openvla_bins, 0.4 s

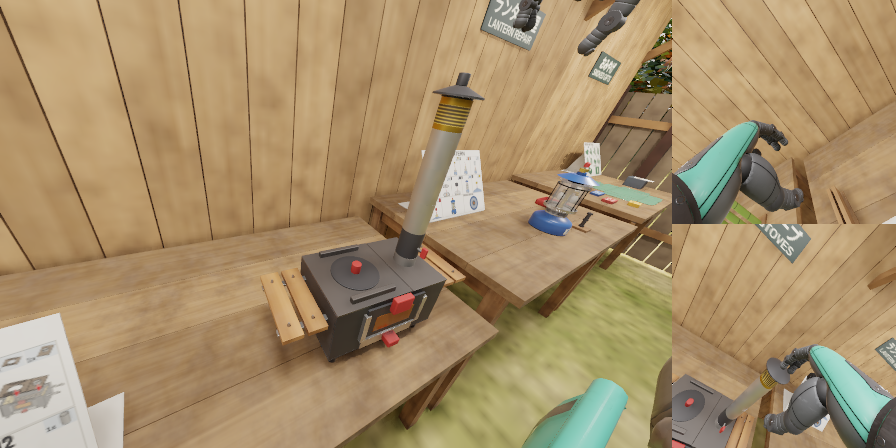R 259 -230 283, -24 64 73, -36 -76 54, 70, tips 15 4 125, 24 89 126, 6 89 125, -10 40 66, -21 39 59. L -604 46 111, -35 53 78, 38 84 -39, 66, tips 15 -6 124, 24 -87 125, 6 -87 125, -10 -40 66, -22 -39 60. Base. Head -31 17. Camera 550, 13 -86 -49

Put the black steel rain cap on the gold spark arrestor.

134 152 106 141 126 136 186 128 128 128 128 128 128 128 128 128 128 128 128 128 128 128 128 128 128 128 128 128 176 128 128 128 128 128 128 128 128 128 128 128 128 128 128 128 128 128 128 128 128
